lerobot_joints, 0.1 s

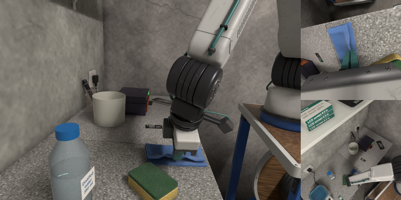R joints -46 31 119 -27 47 55, 608 252 813, 9 -38 -92, -20 90 -39, 3. Camera 603 682 1079, 18 -94 -28, -98 -20 4
{"j1.pos": -46.0, "j2.pos": 30.8, "j3.pos": 118.7, "j4.pos": -26.6, "j5.pos": 46.8, "j6.pos": 54.7, "grip.pos": 2}

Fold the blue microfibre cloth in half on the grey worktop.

{"j1.pos": -47.4, "j2.pos": 32.7, "j3.pos": 117.2, "j4.pos": -27.3, "j5.pos": 48.1, "j6.pos": 56.7, "grip.pos": 3}
